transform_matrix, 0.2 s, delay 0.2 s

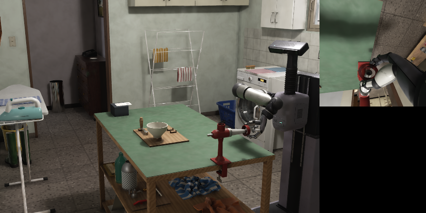R 454 120 147, 75 -59 -32, 5 52 -85, 50, tips 13 6 105, 20 69 105, 5 69 105, -9 36 47. Base. Camera 1717 1601 784, -43 -86 -26, -89 45 -1
matrix: -0.665 0.045 0.745 0.454 -0.621 0.521 -0.586 0.120 -0.415 -0.853 -0.318 0.147; gripper: 0.050; thumb: 0.013 0.006 0.105; index: 0.020 0.069 0.105; middle: 0.005 0.069 0.105; ring: -0.009 0.036 0.047
base: 0.000 0.000 0.000

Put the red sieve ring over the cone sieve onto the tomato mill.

matrix: -0.663 0.046 0.747 0.508 -0.622 0.520 -0.585 0.115 -0.415 -0.853 -0.316 0.149; gripper: 0.036; thumb: 0.014 0.021 0.104; index: 0.019 0.061 0.104; middle: 0.005 0.062 0.104
